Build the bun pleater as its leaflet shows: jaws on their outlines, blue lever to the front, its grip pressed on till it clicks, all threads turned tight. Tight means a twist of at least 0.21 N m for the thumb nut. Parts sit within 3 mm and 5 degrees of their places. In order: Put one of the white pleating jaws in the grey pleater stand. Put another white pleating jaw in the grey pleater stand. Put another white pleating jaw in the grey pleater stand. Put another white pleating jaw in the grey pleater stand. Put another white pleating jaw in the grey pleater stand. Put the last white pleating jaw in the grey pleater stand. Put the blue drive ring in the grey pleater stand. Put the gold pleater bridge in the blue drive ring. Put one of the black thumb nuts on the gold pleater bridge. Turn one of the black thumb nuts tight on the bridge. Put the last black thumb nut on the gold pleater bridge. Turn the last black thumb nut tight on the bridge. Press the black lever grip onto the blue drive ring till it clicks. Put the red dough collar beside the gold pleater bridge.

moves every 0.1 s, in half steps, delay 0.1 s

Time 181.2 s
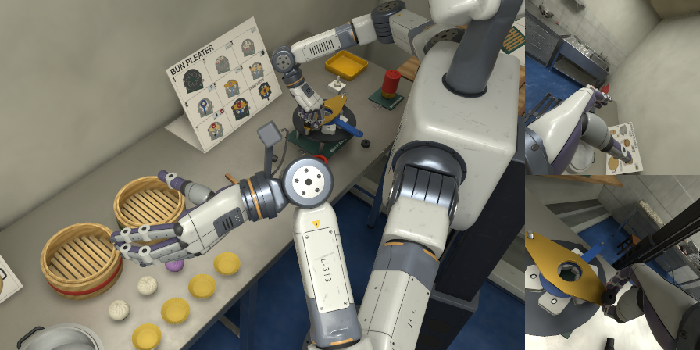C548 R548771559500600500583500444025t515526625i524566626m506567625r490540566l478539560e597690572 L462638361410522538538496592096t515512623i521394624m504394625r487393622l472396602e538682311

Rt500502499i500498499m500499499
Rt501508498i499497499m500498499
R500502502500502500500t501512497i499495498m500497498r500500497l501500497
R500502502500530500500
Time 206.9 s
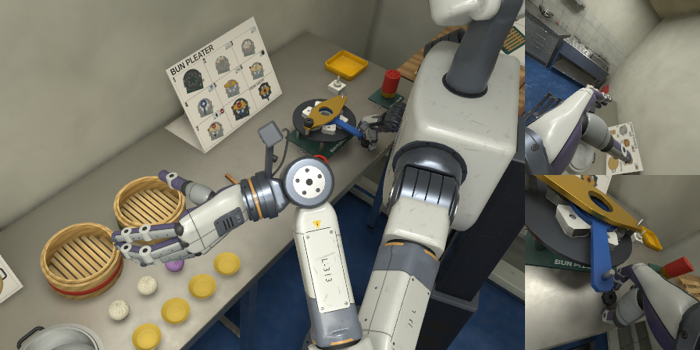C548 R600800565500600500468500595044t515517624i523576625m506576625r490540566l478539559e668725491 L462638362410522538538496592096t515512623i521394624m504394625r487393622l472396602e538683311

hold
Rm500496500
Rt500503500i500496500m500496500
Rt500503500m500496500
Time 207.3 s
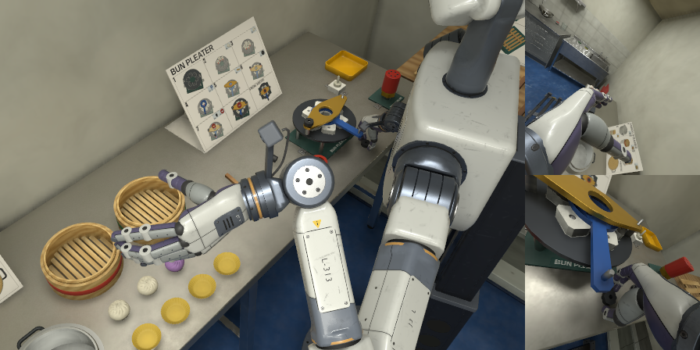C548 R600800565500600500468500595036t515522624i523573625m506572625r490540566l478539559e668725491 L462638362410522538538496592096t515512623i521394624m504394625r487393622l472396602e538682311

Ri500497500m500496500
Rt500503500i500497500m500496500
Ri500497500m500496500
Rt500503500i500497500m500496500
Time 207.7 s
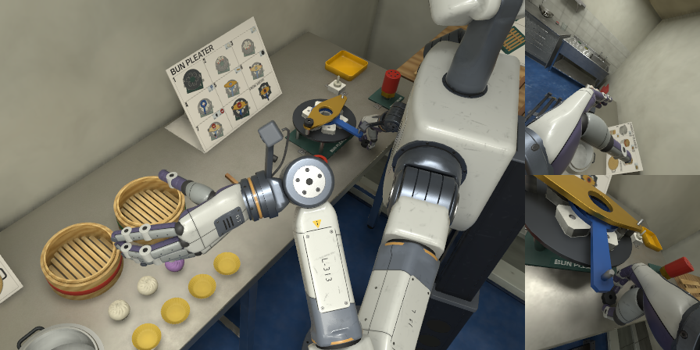C548 R600800565500600500468500595028t515525624i523569625m506567625r490540566l478539559e668725491 L462638362410522538538496592096t515512623i521394624m504394625r487393622l472396602e538682311

Rt500503500i500497500m500496500
Rt500500501i500497500m501500500
Rt500498500i500497500m500501500
Rt500501500i500501500m500499500
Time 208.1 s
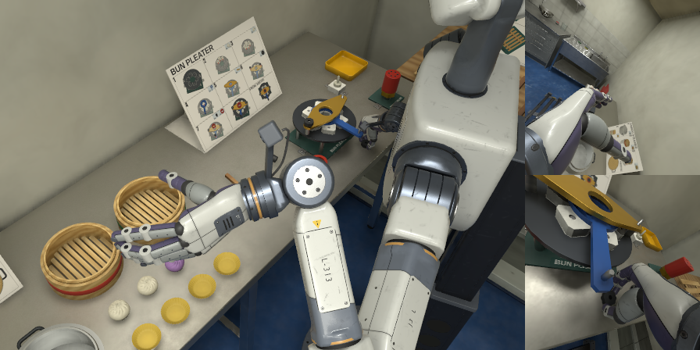C548 R600799565500600500468500595025t515525625i523566625m507565625r490540566l478539559e668725491 L462638362410522538538496592096t515512623i521394624m504394625r487393622l472396602e538682311

Rt501512497i500497499m499494498r500500499l501500499
Rt502521495i499493498m499490497r500500497l501500497
Rt501513497i500495499m500493498
Rt501513496i499493498m500492497r500500497
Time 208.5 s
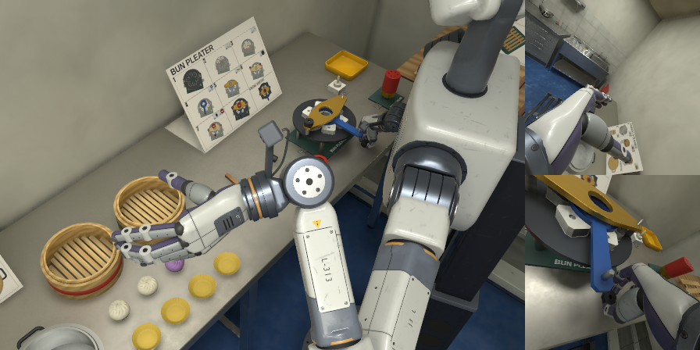C548 R600800565500600500468500595022t516528624i524566625m506564625r490540564l479539558e668725491 L462638362410522538538496592096t515512623i521394624m504394625r487393622l472396602e538682311

Rt501516495i499491497m500491496r500500497l500500498
Rt501518495m500490496l500500498
Rt501519495i498490498m500489496r500500497l500501498
Rt501520494r500500497l501501498
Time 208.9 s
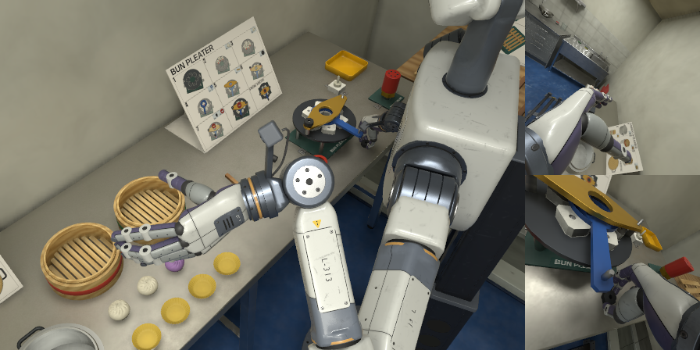C548 R600800565500600500468500595021t515528624i524565625m506564625r490540561l479540555e668725491 L462638362410522538538496592096t515512623i521394624m504394625r487393622l472396602e538682311

Rl500501498
Rt501521493i499490496m499489495r500501497l500501498
Ri499489496l500500498
Rt502522493m499488495l500501498
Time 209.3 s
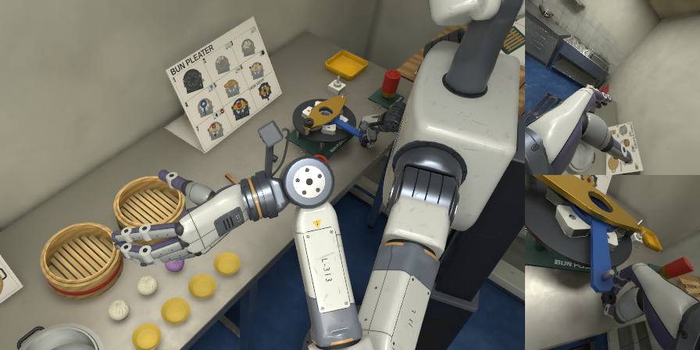C548 R600799565500600500468500595021t515528624i524564625m506563625r490540558l478541553e668725491 L462638362410522538538496592096t515512623i521394624m504394625r487393622l472396602e538682311

Rr500501499
Rt502523492m500488495
Rr499502499
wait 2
R500486500
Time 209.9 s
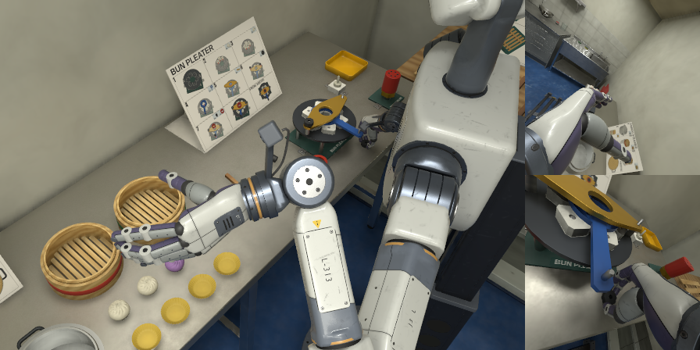C548 R600800565500600500468500595020t515528624i524564625m505563625r490542556l478542551e668725491 L462638362410522538538496592096t515512623i521394624m504394625r487393622l472396602e538682311

R500468500500496500500
R499446506500484500500t502524492i498488497
R494432513500474500500
R485424526500466500500t503525491i497487496m500487494
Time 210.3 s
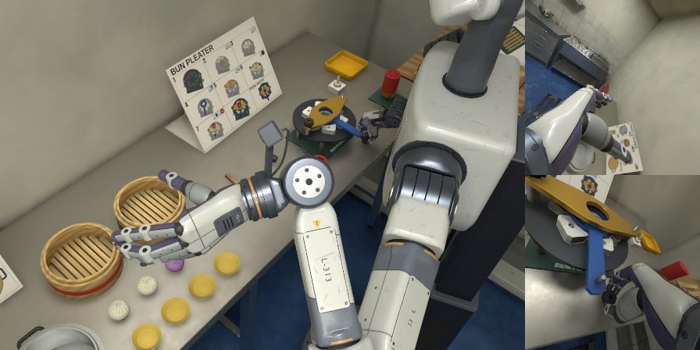C548 R600794565500600500464500593020t515528624i524564625m505563625r490543556l478542551e672722493 L462638362410522538538496592096t515512623i521394624m504394625r487393622l472396602e538682311

R475424536500462502500t503526491m500486494
R467428547500460502500
R460434554500460500500e507440607
R457442561500460500500e489466587
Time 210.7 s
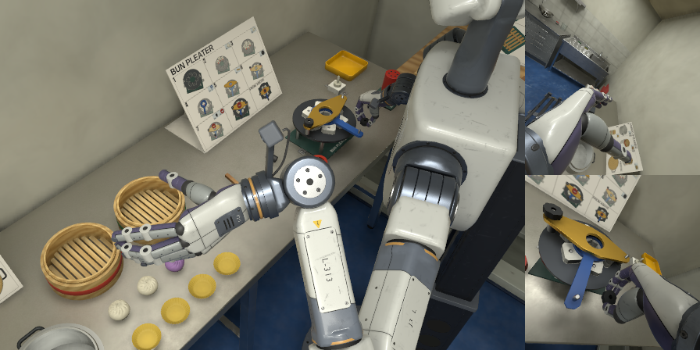C548 R595778572500600500442500581021t515528624i523564625m506563625r490543556l478542551e680708513 L463638362410521538538496592096t515512623i521394624m504394625r487393622l472396602e538683311

R456448563500462500500e475488571
R456452567500460500500e466500567
R456460567500462500500e459508562
R459482560500466502500e459500562
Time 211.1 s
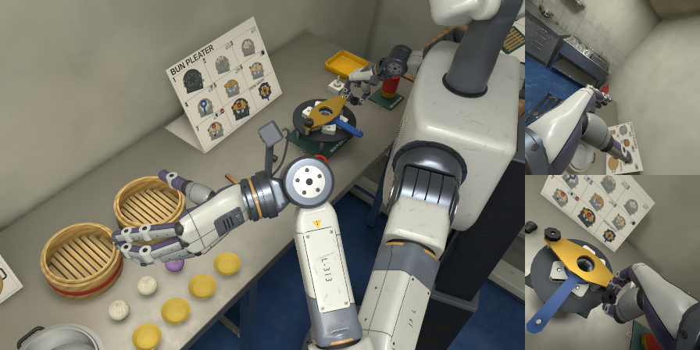C548 R586767585500600500421500561021t515528624i523564625m506563625r490543556l478542551e675704529 L462638362410522538538496592096t515512623i521394624m504394625r487393622l472396602e538683311

R467504549500472502500e466490557
R483510527500482500500
R494504509
R500500498
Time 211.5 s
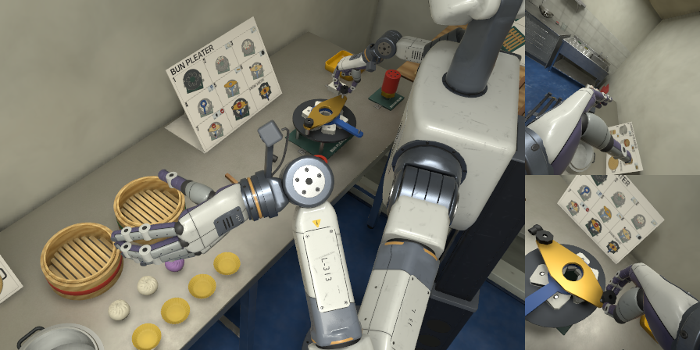C548 R579766595500600500410500545021t515528624i523564625m506563625r490543556l478542551e668703540 L462638362410522538538496592096t515512623i521394624m504394625r487393622l472396602e538683311

hold
hold
hold
hold
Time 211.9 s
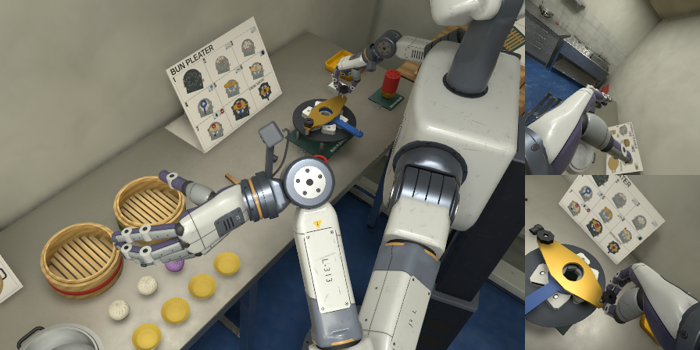C548 R579766595500600500410500544021t515528624i523564625m506563625r490543556l478542551e668703540 L463638361410522538538496592096t515512623i521394624m504394625r487393622l472396602e538682311

R500504500
R502506500
R502508502500502500500
R500508502
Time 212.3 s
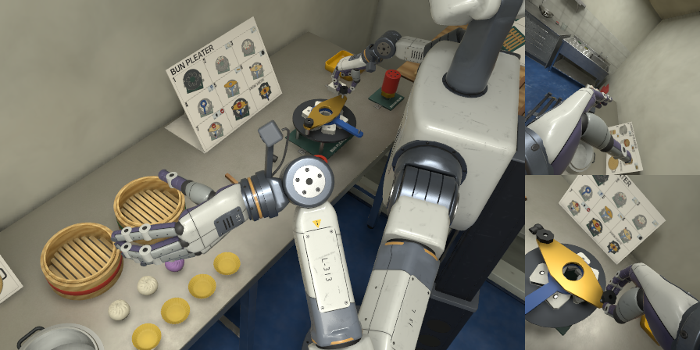C548 R579766595500600500410500544021t515528624i523564625m506563625r490543556l478542551e668703540 L462638362410522538538496592096t515512623i521394624m504394625r487393622l472396602e538682311

R500508502
R500506502
R500506500t501526491i498486495m500487495
R500506500
